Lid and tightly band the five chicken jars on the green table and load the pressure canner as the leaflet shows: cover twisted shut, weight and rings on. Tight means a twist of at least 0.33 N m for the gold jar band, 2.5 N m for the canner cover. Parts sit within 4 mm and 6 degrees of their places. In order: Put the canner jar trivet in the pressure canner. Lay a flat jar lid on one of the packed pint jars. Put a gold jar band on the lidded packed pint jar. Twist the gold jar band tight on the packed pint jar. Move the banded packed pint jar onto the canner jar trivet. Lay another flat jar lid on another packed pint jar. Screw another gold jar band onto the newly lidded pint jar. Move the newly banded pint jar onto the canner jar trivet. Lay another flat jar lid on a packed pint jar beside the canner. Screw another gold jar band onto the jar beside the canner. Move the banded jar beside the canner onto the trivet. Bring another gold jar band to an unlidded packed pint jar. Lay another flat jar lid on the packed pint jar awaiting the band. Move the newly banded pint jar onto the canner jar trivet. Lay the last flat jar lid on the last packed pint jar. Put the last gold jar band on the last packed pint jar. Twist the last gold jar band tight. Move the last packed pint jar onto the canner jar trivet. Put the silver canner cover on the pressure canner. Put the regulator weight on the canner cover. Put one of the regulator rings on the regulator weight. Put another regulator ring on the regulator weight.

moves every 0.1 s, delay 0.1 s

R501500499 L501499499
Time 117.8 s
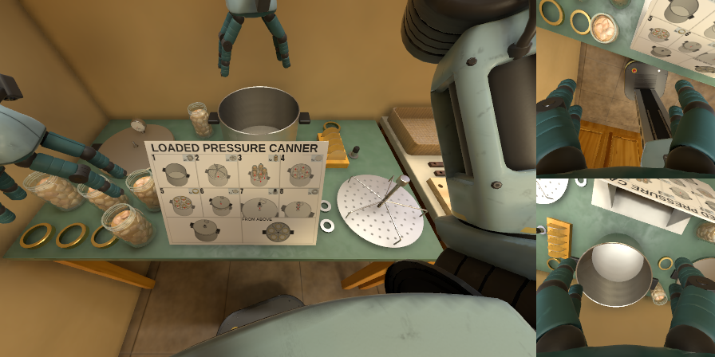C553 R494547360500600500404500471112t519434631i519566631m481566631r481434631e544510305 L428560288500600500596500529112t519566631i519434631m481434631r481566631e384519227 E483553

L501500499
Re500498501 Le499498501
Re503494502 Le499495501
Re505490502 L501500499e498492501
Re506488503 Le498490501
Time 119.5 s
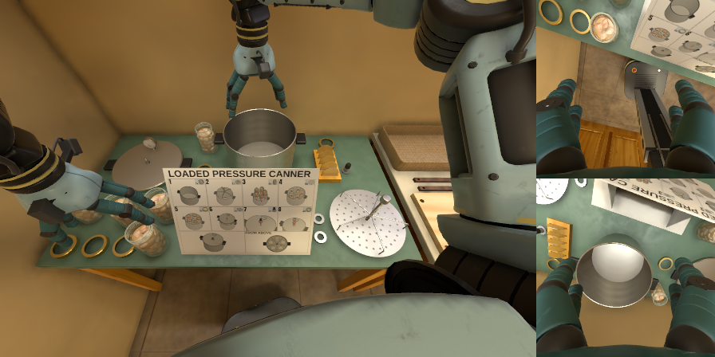C553 R494573360500600500404500471112t519434631i519566631m481566631r481434631e551514309 L428586288500600500596500529112t519566631i519434631m481434631r481566631e380527229 E483553

R501498499e500492503 Le499491502
hold
hold
hold
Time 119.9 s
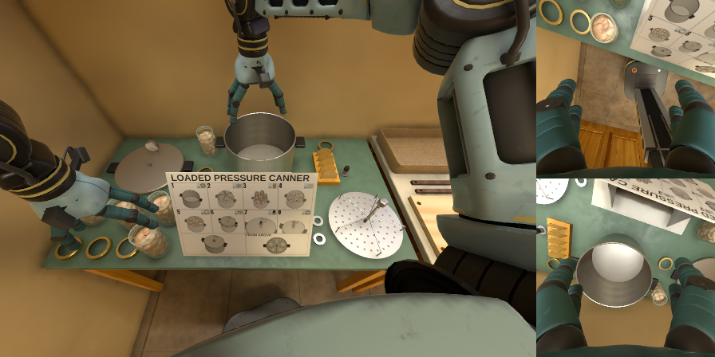C553 R494576360500600500404500471112t519434631i519566631m481566631r481434631e551515309 L428589288500600500596500529112t519566631i519434631m481434631r481566631e380528229 E483553

L501498499
hold
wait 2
E504500
E523500
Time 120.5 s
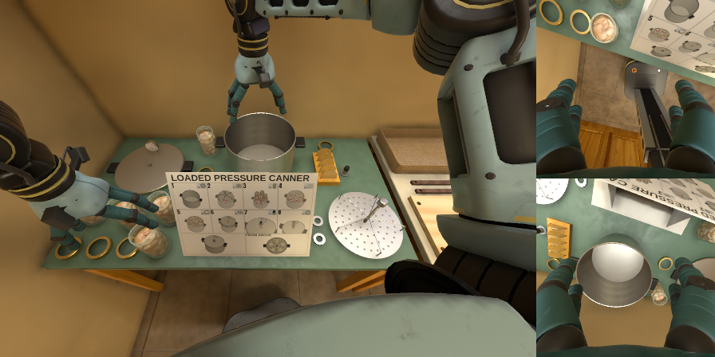C553 R494576360500600500404500471112t519434631i519566631m481566631r481434631e552515309 L429589288500600500596500529112t519566631i519434631m481434631r481566631e380528229 E483553

E548500
E566500
E563500
E542500
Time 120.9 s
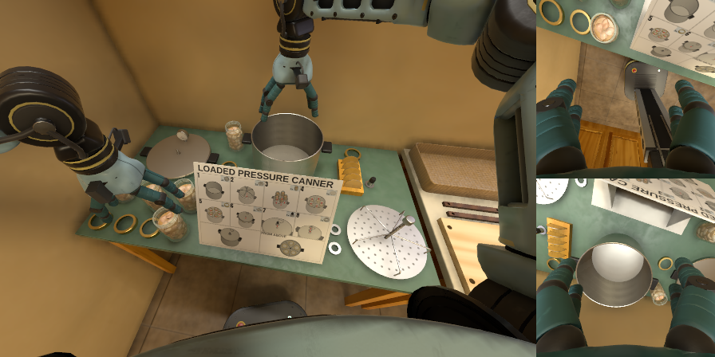C553 R527576357500600500400500497112t519434631i519566631m481566631r481434631e570515293 L445589304500600500600500504112t519566631i519434631m481434631r481566631e383528260 E497553

hold
hold
hold
hold
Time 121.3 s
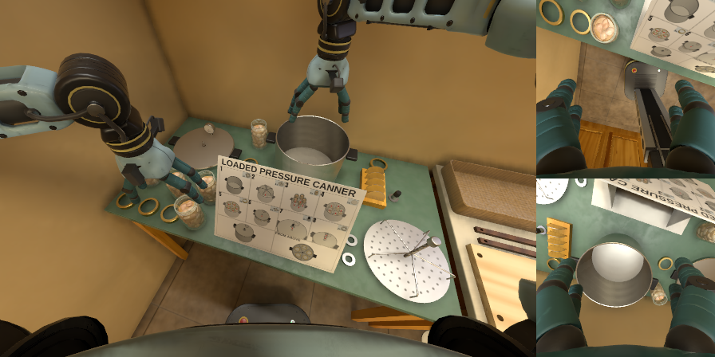C553 R533576356500600500400500501112t519434631i519566631m481566631r481434631e573515290 L449589307500600500600500499112t519566631i519434631m481434631r481566631e385528265 E500553

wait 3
Re508512506
Re515523510
Re517531513
R502500499e515533513
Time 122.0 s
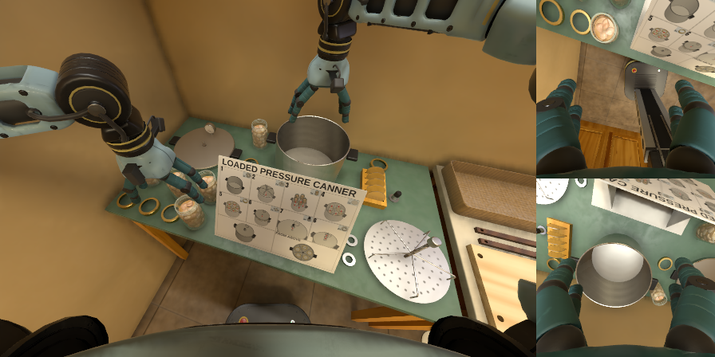C553 R533576356500600500400500501112t519434631i519566631m481566631r481434631e577521293 L449589307500600500600500499112t519566631i519434631m481434631r481566631e385528265 E500553

Re512535513
Re508535512
Re504536512
Re501537511
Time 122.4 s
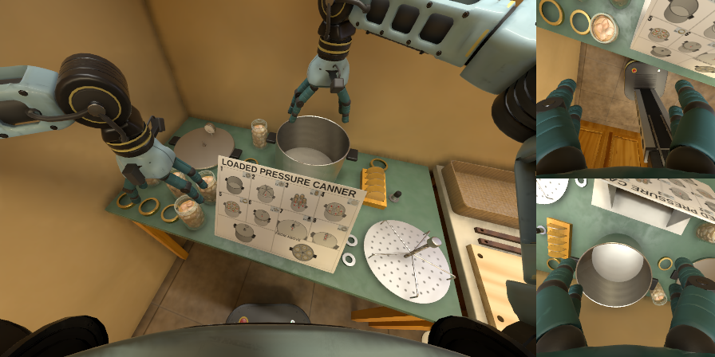C553 R533576356500600500400500501112t519434631i519566631m481566631r481434631e580532296 L449589306500600500600500499112t519566631i519434631m481434631r481566631e385528265 E500553

Re498538510
Re495529508
hold
hold
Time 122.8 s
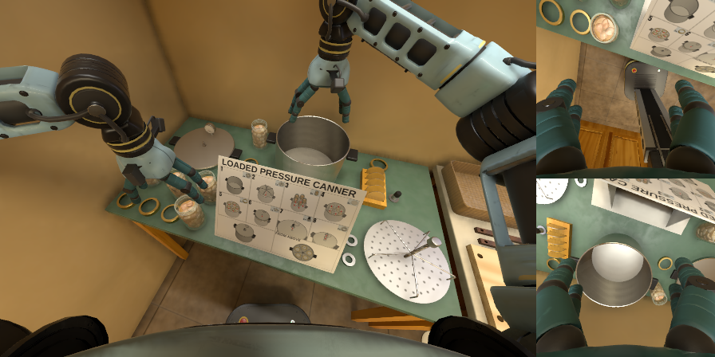C553 R533576356500600500400500501112t519434631i519566631m481566631r481434631e580542299 L449589306500600500600500499112t519566631i519434631m481434631r481566631e385528265 E500553

hold
hold
hold
hold
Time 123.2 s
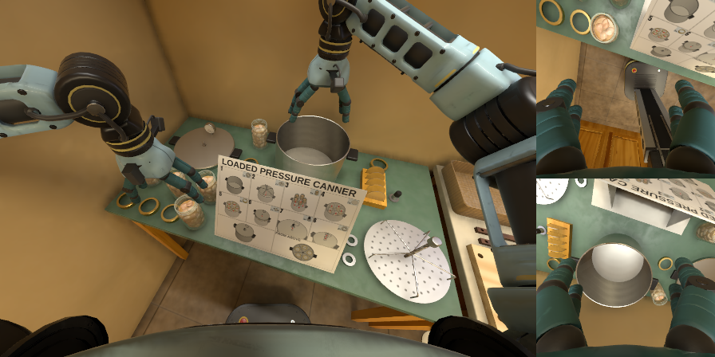C553 R533575356500600500400500501112t519434631i519566631m481566631r481434631e580542299 L449589307500600500600500499112t519566631i519434631m481434631r481566631e385528265 E500553

B500499498
B501498490
B503496479
B504493469
B505490459
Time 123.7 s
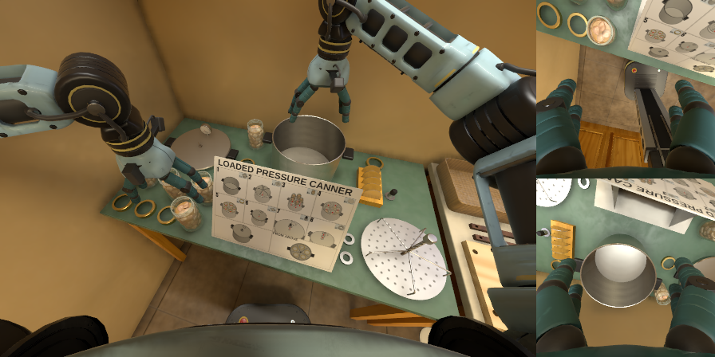C553 R533575356500600500400500501112t519434631i519566631m481566631r481434631e581542300 L449589307501600500600499499112t519566631i519434631m481434631r481566631e386528266 E500553

B506489449
B507487441
B508485434
B509484429
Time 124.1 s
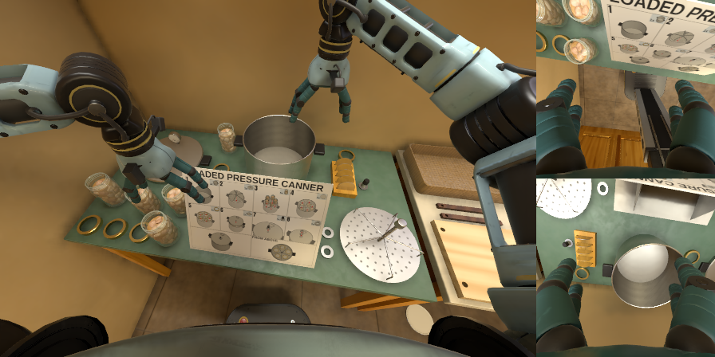C553 R533575356500600500400500501112t519434631i519566631m481566631r481434631e580542299 L449589307500600500600500499112t519566631i519434631m481434631r481566631e385528265 E500553

B509483425
B509482422
B509482421
B509482421
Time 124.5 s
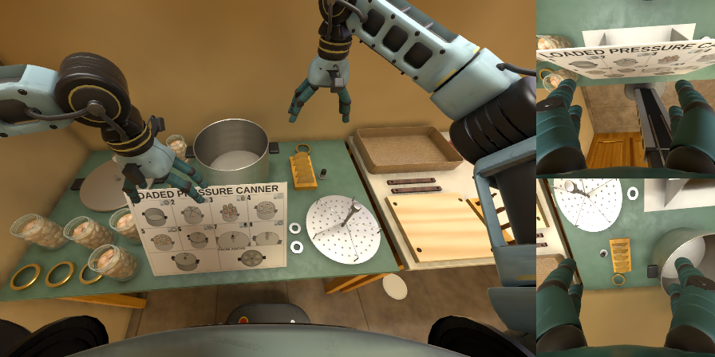C553 R533576356500600500400500501112t519434631i519566631m481566631r481434631e580542299 L449589306500600499600500499112t519566631i519434631m481434631r481566631e385528265 E500553

B509483423
B509484427
B508484432
B508486438
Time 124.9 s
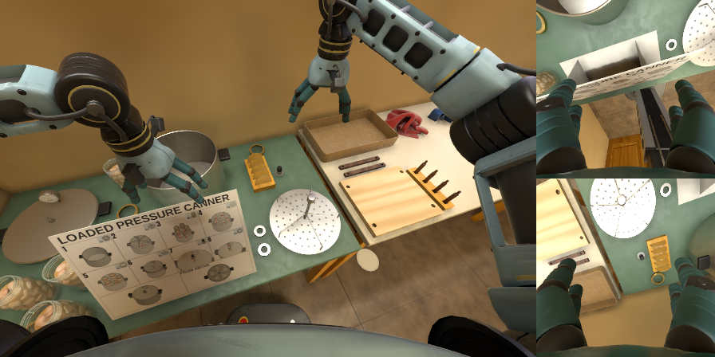C553 R533575356500600500400500501112t519434631i519566631m481566631r481434631e583542297 L449589306500600500600500499112t519566631i519434631m481434631r481566631e387528268 E500553

B507488446
B506490455
B504492464
B503494474
